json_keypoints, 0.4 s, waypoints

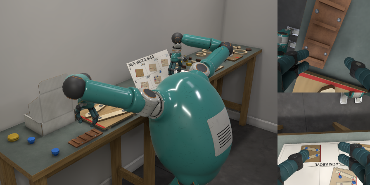R 318 -398 168, 0 0 -100, 0 100 0, 49, tips 0 -34 146, 12 32 147, -12 32 147. L 400 288 76, -1 0 -100, 96 28 -1, 60, tips 0 44 146, 12 -33 147, -12 -33 147. Base. Camera -727 1209 865, 59 -70 -40, -76 -64 0
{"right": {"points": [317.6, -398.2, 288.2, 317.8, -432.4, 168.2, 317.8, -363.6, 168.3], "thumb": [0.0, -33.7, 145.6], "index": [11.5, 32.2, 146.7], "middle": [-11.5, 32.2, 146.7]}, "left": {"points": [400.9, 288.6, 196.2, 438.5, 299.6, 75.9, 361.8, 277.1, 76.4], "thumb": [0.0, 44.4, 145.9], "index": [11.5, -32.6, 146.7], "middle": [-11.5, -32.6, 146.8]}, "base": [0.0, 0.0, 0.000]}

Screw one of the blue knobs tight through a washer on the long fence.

{"right": {"points": [318.5, -397.8, 287.6, 318.5, -432.0, 167.6, 318.6, -363.5, 167.7], "thumb": [0.0, -33.3, 145.7], "index": [11.5, 32.5, 146.7], "middle": [-11.5, 32.5, 146.7]}, "left": {"points": [431.5, 405.2, 193.0, 460.2, 419.8, 72.7, 400.5, 390.8, 73.3], "thumb": [0.0, 33.8, 144.9], "index": [11.5, -25.4, 145.8], "middle": [-11.5, -25.4, 145.8]}, "base": [-0.1, 0.5, 0.001]}
